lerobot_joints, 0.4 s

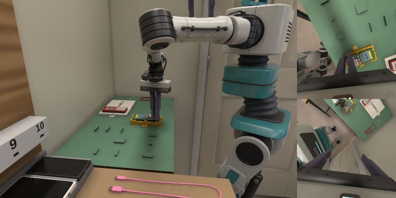R joints 153 7 -105 77 150 -108 0, 313 -27 503, -4 -11 -99, 92 -40 1, 128. L joints 93 69 -114 124 -101 72 -17, 350 298 55, -1 1 -100, 96 29 -1, 9. Torso joints 389. Base. Camera -126 938 388, 60 -74 -30, -78 -63 0
{"right_j1.pos": 152.5, "right_j2.pos": 7.4, "right_j3.pos": -105.4, "right_j4.pos": 76.7, "right_j5.pos": 150.4, "right_j6.pos": -107.5, "right_j7.pos": -0.1, "right_grip.pos": 100, "left_j1.pos": 93.0, "left_j2.pos": 68.7, "left_j3.pos": -114.3, "left_j4.pos": 123.8, "left_j5.pos": -101.2, "left_j6.pos": 72.1, "left_j7.pos": -16.7, "left_grip.pos": 7, "t1.pos": 389.3, "forward.pos": 0.0, "left.pos": 0.0, "turn_left.pos": 0.0}

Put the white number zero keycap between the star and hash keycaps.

{"right_j1.pos": 152.6, "right_j2.pos": 7.2, "right_j3.pos": -105.4, "right_j4.pos": 76.2, "right_j5.pos": 150.5, "right_j6.pos": -107.9, "right_j7.pos": -0.3, "right_grip.pos": 100, "left_j1.pos": 92.0, "left_j2.pos": 60.9, "left_j3.pos": -113.4, "left_j4.pos": 121.5, "left_j5.pos": -100.7, "left_j6.pos": 71.1, "left_j7.pos": 3.4, "left_grip.pos": 7, "t1.pos": 387.7, "forward.pos": -0.2, "left.pos": 0.0, "turn_left.pos": 0.0}
